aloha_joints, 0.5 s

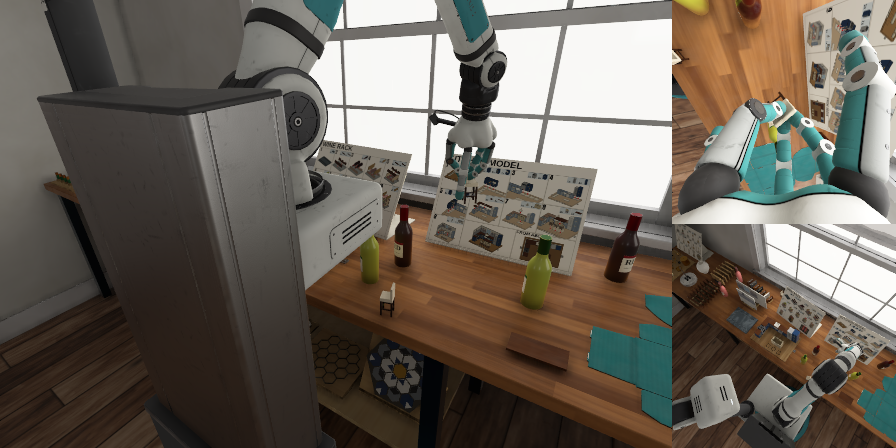R joints 16 27 112 19 31 30, 590 -104 311, 23 11 -97, 48 -88 2, 4, tips 0 -10 147, 89 -29 145, 6 8 147, -6 8 147, -89 -29 145. Torso joints 867. Base. Camera -280 -352 614, 71 54 -45, 58 -81 -6
[0.272, 0.463, 1.957, 0.325, 0.548, 0.532, 0.02, 0.000, -0.010, 0.147, 0.089, -0.029, 0.145, 0.006, 0.008, 0.147, -0.006, 0.008, 0.147, -0.089, -0.029, 0.145, 0.867, 0.000, 0.000, 0.000]

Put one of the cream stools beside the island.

[-0.014, 0.351, 2.147, 0.393, 0.516, 0.407, 0.00, 0.000, 0.000, 0.141, 0.089, -0.028, 0.145, -0.001, 0.001, 0.142, -0.001, 0.002, 0.142, -0.089, -0.029, 0.145, 0.867, 0.000, 0.000, 0.000]
